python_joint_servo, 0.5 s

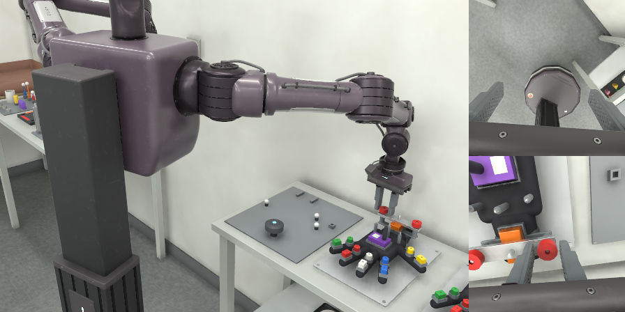R joints 88 62 -112 65 -67 9 -65, 499 -508 91, 1 0 -100, 35 94 0, 32. L joints 146 54 -139 117 -76 27 166, 424 286 315, 0 0 -100, 39 -92 0, 110. Torso joints 799. Base. Camera -679 -684 747, 79 45 -41, 50 -87 1
right.servo_j([1.529, 1.083, -1.953, 1.134, -1.170, 0.151, -1.131])
right.gripper.move(0.032)
left.servo_j([2.556, 0.938, -2.434, 2.044, -1.329, 0.464, 2.891])
left.gripper.move(0.110)
torso.move(0.799)
base.move(0.000, 0.000, 0.000)

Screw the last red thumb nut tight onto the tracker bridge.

right.servo_j([1.622, 1.064, -2.116, 1.154, -1.108, 0.219, -2.184])
